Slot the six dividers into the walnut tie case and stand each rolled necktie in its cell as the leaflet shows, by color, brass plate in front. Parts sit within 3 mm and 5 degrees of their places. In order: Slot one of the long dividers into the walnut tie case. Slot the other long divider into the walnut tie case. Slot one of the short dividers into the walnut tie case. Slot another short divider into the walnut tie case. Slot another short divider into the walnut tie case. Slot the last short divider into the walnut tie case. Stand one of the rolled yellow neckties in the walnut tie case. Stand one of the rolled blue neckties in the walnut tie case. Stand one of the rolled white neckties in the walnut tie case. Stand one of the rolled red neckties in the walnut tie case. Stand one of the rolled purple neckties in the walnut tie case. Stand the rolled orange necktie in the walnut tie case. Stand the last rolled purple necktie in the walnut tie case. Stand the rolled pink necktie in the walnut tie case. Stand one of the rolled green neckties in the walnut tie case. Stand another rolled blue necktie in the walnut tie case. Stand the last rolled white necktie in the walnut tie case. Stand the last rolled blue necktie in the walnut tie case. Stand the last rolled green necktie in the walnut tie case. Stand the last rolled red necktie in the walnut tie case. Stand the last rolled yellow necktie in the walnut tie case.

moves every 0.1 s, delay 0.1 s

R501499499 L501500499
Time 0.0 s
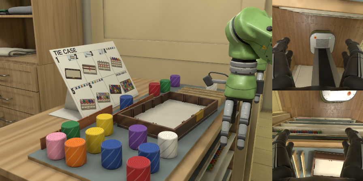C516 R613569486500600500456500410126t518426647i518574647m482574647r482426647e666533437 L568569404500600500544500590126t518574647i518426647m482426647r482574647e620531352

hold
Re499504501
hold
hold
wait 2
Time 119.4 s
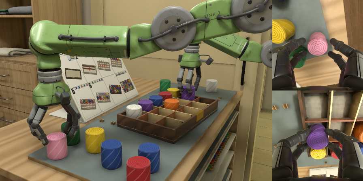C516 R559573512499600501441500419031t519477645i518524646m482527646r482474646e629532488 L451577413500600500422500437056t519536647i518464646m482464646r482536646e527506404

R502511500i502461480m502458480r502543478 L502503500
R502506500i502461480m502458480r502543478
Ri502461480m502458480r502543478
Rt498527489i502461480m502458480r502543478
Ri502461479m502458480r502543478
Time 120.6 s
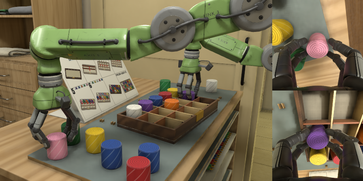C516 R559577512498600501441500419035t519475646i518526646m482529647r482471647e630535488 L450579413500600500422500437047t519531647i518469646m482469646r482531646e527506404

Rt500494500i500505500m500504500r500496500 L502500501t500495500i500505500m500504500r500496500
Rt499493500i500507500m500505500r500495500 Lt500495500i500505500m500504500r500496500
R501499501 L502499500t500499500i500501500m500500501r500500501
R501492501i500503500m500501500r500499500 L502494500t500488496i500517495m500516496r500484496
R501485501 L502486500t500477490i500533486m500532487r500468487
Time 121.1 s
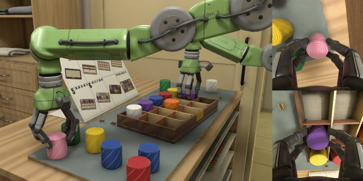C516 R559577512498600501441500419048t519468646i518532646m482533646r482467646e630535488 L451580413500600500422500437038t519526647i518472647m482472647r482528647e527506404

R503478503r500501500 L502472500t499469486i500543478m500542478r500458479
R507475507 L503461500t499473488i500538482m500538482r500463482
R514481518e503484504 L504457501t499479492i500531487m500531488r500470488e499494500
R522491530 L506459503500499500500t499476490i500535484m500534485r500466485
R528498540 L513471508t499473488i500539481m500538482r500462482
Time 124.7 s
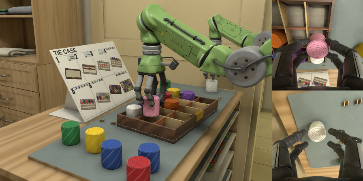C516 R600571575500600500441500419050t518467646i518533646m482533646r482467646e635525508 L517565455500600500441500419033t519524646i518475646m482474646r482525646e576530413

L500508500i501530488m501529488r501472489
L500516500e501506499
L500522499e503506498
L501522498t499479492i501532487m501531487r501470487e505506497
L501518498t499476491i501535484m501535484r501466485e504507498
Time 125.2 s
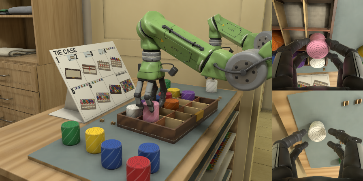C516 R600571575499600500441500419050t518467646i518533646m482533646r482467646e635525509 L517572456500600500441500419033t519524646i518475646m482474646r482525646e577532413

L501511499t499473489i501539481m501539481r501462482e501506499
L501505499t499480492i501531487m501530487r501471488
Lt499481493i501529488m501529488r501472489
Li501530488m501529488r501472489
Li501530488m501529488r501472489
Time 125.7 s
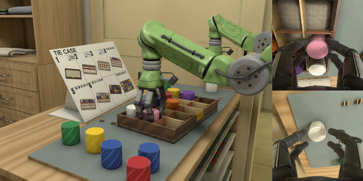C516 R600571575499600500441500419050t518467646i518533646m482533646r482467646e635526509 L517577456500600500441500419033t519524646i518475646m482474646r482525646e578534412

Li501530488m501529488r501472489
Lt499486496i501521493m501521493r501480493
Lt500496499i500507499m500506499r500494499
Lt500501500i500499500m500499500r500501500
Lt500501500i500499500m500499500
Lt500501500i500499500m500499500r500501500
Lt500502500i500498500m500498500r500502500
Lt499506500i500495500m500495500r500505500
Lt499507500i500494500m500494500r500506500
Lt499505500i500496500m500496500r500504500
Lt500501500m500499500
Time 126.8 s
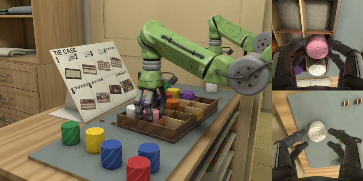C516 R600571575499600500441500419050t518467646i518533646m482533646r482467646e635526509 L517577455500600500441500419047t519531646i518469646m482468646r482531646e578534412

L501498499
L501494499
L500488499
L498479499
L493475497
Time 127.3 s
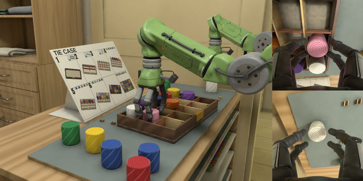C516 R600571575499600500441500419050t518467646i518533646m482533646r482467646e635526509 L517575456500600501441500419049t519532646i518467646m482467646r482533646e577533412

L482481492t499500500e486483504
L469489488e479485505
L457496484
L450499481
L446499480
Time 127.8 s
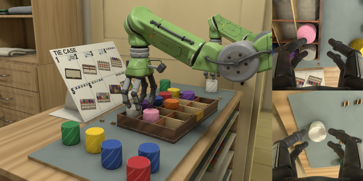C516 R600571575499600500441500419050t518467646i518533646m482533646r482467646e635525509 L505567451500600500441501419049t518532646i518467646m482467646r482533646e569526414

L445499480
L446499480
L447499480
L447498480
L449499481
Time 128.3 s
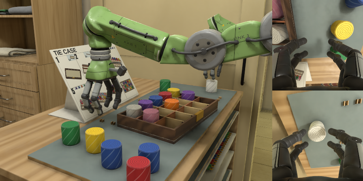C516 R600571575499600500441500419050t518467646i518533646m482533646r482467646e636525508 L477567441501600500441501419049t518532646i518467646m482467646r482533646e547518415

L455502483
L464506486
L478509492
L490509496
hold
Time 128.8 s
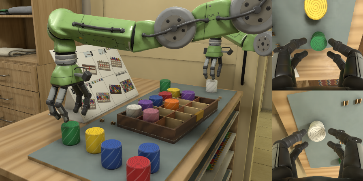C516 R599571575500600500441500419050t518467646i518533646m482533646r482467646e636525508 L456570434501600500441501419049t518532646i518467646m482467646r482533646e530506414

L501501500
hold
hold
hold
Lt500501500m500499500
L501503499t500504500i500497500m500496500r500504500
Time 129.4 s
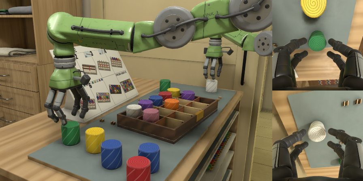C516 R600571575500600500441500419050t518467646i518533646m482533646r482467646e636525508 L455572433500600500441500419049t518532646i518467646m482467646r482533646e530506414

L502507500
L502512500i500497500
L502514500
L502511500
L501505499499500501500
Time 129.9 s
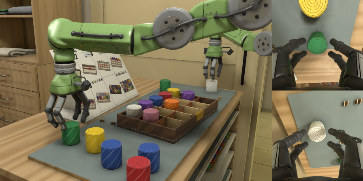C516 R600571575500600500441500419050t518467646i518533646m482533646r482467646e636525508 L455576434500600500441500419056t518536646i518464646m482464646r482536646e530507414

hold
L502499499
hold
hold
hold
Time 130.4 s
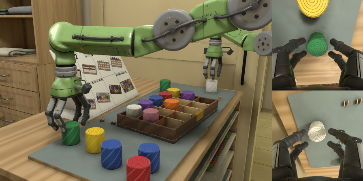C516 R600571575500600500441500419050t518467646i518533646m482533646r482467646e636525508 L455578434499600500441499419056t518536646i518464646m482463646r482537646e530507414

hold
L502499500
L503498500
hold
L502499499
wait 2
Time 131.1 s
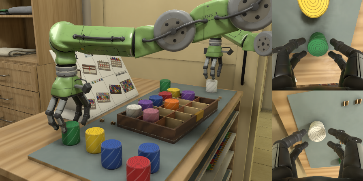C516 R600571575500600500441500419050t518467646i518533646m482533646r482467646e636525508 L455578434499600500441499419056t518536646i518464646m482463646r482537646e530508414

Lt500495500i500505500m500505500r500495500
L502500499
L502501499
Lt500495500i500505500m500505500r500496500
L501500499t500495500i500505500r500496500
L501500499i500505500m500504500r500496500
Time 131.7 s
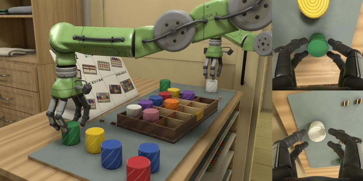C516 R600571575500600500441500419050t518467646i518533646m482533646r482467646e636525508 L455578434500600499441499419046t518531646i518469646m482468646r482532646e530508414

Lt500499500i500505500m500504500r500496500
L502499500t500501500i500505500m500499500r500496500
L502494500t501500500i500501500m500500501r500501500
L502486499t500487497i500516495m500516496r500485496
L501472499t500476492i500532487m500533488r500468488
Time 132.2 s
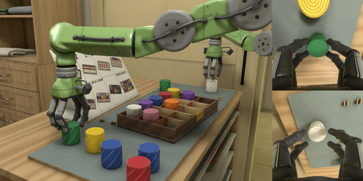C516 R600571575500600500441500419050t518467646i518533646m482533646r482467646e636525508 L455578434500600499441499419040t518529647i518473647m482470647r482528646e530508414

L501461499t500469487i500542478m500542479r500458479
L503457500t500471487r500459480
L506461501m500540480
L515473506
L525485511t499473488
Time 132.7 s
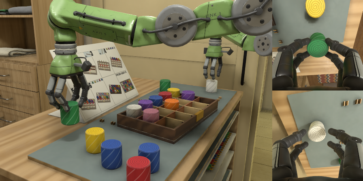C516 R600571575500600500441500419050t518467646i518533646m482533646r482467646e636525508 L456560434499600500441499419032t519524646i518476646m482474646r482526645e531505414

L538494517
L547498522500500499500
L552499525
R501499500500500500500 L554499525
L554500525
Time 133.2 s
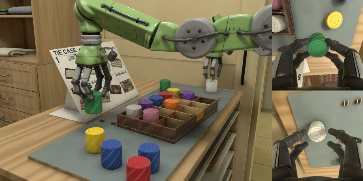C516 R600571575500600500441500419050t518467646i518533646m482533646r482467646e636525508 L475557443498600500441499419032t519524646i518476646m482474646r482526645e546513416

L553501525
L552501525
L553500524
L553500524
L553500524
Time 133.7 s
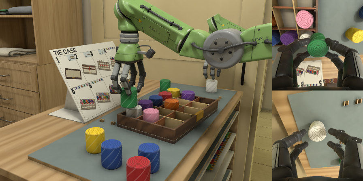C516 R600571576500600500441500419050t518467646i518533646m482533646r482467646e635525509 L502557457498600500441499419032t519524646i518476646m482474646r482526645e564520418

L550500523
L546502521
L534509515
L521517509
L510518503
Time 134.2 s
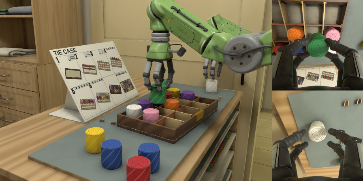C516 R600571576500600500441500419050t518467646i518533646m482533646r482467646e635525509 L525558468499600500441499419032t519524646i518476646m482474646r482526645e577523418

L503513500501500499500
L501507499
R501499498
hold
hold
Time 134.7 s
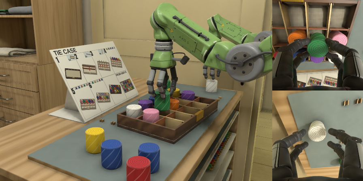C516 R600571576500600500441500419050t518467646i518533646m482533646r482467646e635525509 L527564470500600500441500419032t519524646i518476646m482474646r482526645e579528418

hold
hold
L499500499
L499500498
Le503477496
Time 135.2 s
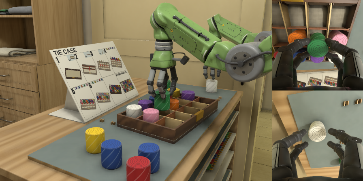C516 R600571575500600500441500419050t518467646i518533646m482533646r482467646e635525509 L527564470500600500441500419032t519524646i518476646m482474646r482526645e578528418

hold
hold
L501503499
L501507500i501540479m501539481r501460480
L501515500i501540479m501539481r501460480e501506499
L501521499i501540479m501540481r501460480
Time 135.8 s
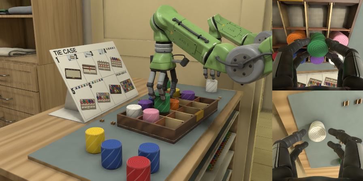C516 R600571575500600500441500419050t518467646i518533646m482533646r482467646e635525509 L527566470500600500441500419032t519524646i518476646m482474646r482526645e579529418

L501523499i501540479m501540481r501460480
L501518499i501540479m501540481r501460480
L501511499i501540479m501539481r501460480
L501505499i501540479m502539481r501460480
Li502540479m502539481r502460480
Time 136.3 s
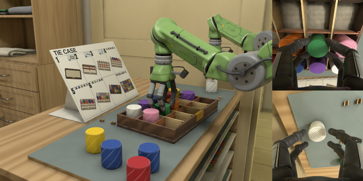C516 R600571575500600500441500419050t518467646i518533646m482533646r482467646e635525509 L528575470500600500441500419032t519524646i518476646m482474646r482526645e580534417

Li502540479m502539481r502460480
Li502540479m502539481r502460480
L500499498i502540479m502539481r502460480
Lt499479492i501532486m501531487r501468487
Lt500493498i501512497m501511497r501488497
Lt500501500i500500501m500499500r500500501
Lt500501500i500499500r500501500
Lt500501500i500499500m500499500r500501500
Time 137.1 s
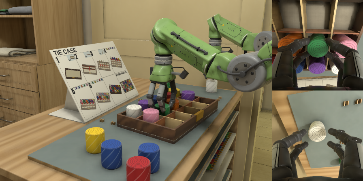C516 R600571575500600500441500419050t518467646i518533646m482533646r482467646e635525509 L527576470500600500441500419036t520526646i518474647m482472646r482527646e580534416

Lt500502500i500499500m500499500r500502500
Lt500505500i500495500m500496500r500504500
Lt499506500i500494500m500495500r500505500
Li500494499
Li500497500m500498500r500502500
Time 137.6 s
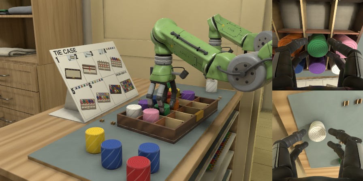C516 R600571575500600500441500419050t518467646i518533646m482533646r482467646e635525509 L527576470500600500441500419047t519532646i518469647m482468646r482532646e580534416

L501499499i500499500
L501494499
L500488498i500501500
L499481495500501500500
L498479489500503500500
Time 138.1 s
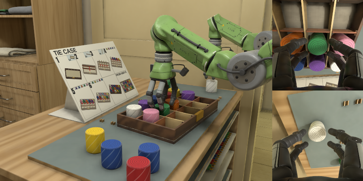C516 R600571575500600500441500419050t518467646i518533646m482533646r482467646e635525509 L527572470500600500441500419050t519533646i518467646m482467646r482533646e580533417

L496484475500507500500
L493493462500512500500
L491498451500515500500
L489500445499517500500
L488500443499517500500
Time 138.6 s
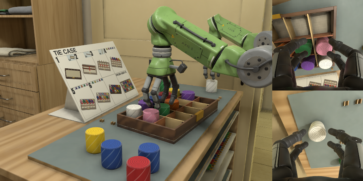C516 R600571575500600500441500419050t518467646i518533646m482533646r482467646e635525509 L524567453500600501427500431050t519533646i518467646m482467646r482533646e583529410

L488500442499518500500
L489500443499518500500
L489500443499518500500
L489500442499517500500
L489501443499517500500
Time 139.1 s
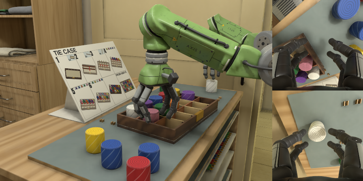C516 R600571575500600500441500419050t518467646i518533646m482533646r482467646e635525509 L518567423500600501409500458050t519533646i518467646m482467646r482533646e588526400

L489501445499517500500
L490502450499516500500
Re500501500 L492508462499512501500e499492495
L495513475499507501500
L498511488499503501500
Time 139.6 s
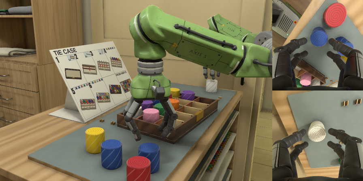C516 R600571575500600500441500419050t518467646i518533646m482533646r482467646e635525509 L513569399500600501401501483050t519533646i518467646m482467646r482533646e589523396

L500505495
hold
hold
hold
L500503500500501500500t500503500i500496500m500497500r500504500
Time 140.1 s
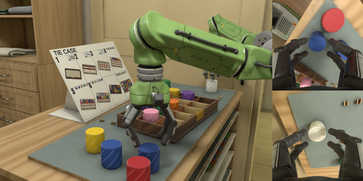C516 R600571575500600500441500419050t518467646i518533646m482533646r482467646e635525509 L513572397500600500401500484050t519533646i518467646m482467646r482533646e589523396

L501508501
L501513501e499511500
L501515500e500511500
L501510499
L501504499500500500500
